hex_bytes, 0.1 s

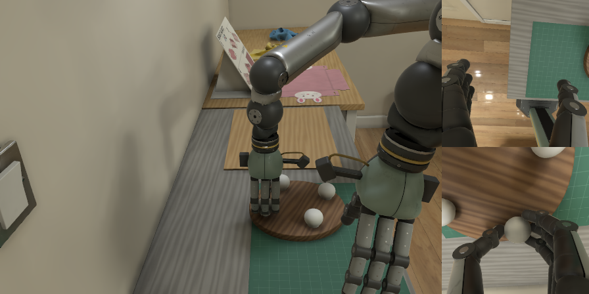R 68 569 814, -1 100 0, -13 0 -99, 36, tips 0 -24 145, 23 18 145, 0 29 147, -23 20 146. L 160 396 442, -26 97 4, 11 -1 99, 126, tips 0 76 145, 23 -74 147, 0 -74 147, -23 -74 147. Base. Camera 617, -3 45 89, 100 7 0

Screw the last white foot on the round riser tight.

80C80180180B80BAADD4E800800800800800800800800800800800800800800800800800800000800800800800800800800800800800800800800800800
